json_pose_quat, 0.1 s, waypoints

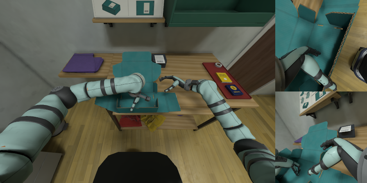R 525 -154 902, -15 90 -40, 99 17 0, 76, tips 13 -5 104, 18 83 105, 3 83 105. L 430 19 819, -44 26 -86, -82 26 50, 81, tips 12 18 100, 17 -91 104, 4 -94 103. Base. Head 0 43. Camera 166 -1 1313, 60 0 -80, 0 -100 0
{"right": {"position": [0.525, -0.154, 0.902], "rotation": [0.417, -0.540, -0.639, -0.355], "gripper": 0.076, "thumb": [0.013, -0.005, 0.104], "index": [0.018, 0.083, 0.105], "middle": [0.003, 0.083, 0.105]}, "left": {"position": [0.430, 0.019, 0.819], "rotation": [0.110, 0.558, -0.786, -0.243], "gripper": 0.081, "thumb": [0.012, 0.018, 0.100], "index": [0.017, -0.091, 0.104], "middle": [0.004, -0.094, 0.103]}, "base": [0.000, 0.000, 0.000], "head": [0.001, 0.747]}

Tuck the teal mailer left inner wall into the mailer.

{"right": {"position": [0.556, -0.117, 0.887], "rotation": [0.505, -0.552, -0.509, -0.426]}, "left": {"position": [0.427, 0.021, 0.811], "rotation": [0.124, 0.553, -0.783, -0.256], "gripper": 0.080, "thumb": [0.012, 0.013, 0.102], "index": [0.018, -0.093, 0.102], "middle": [0.005, -0.092, 0.104]}, "base": [0.000, 0.000, -0.001], "head": [-0.011, 0.738]}
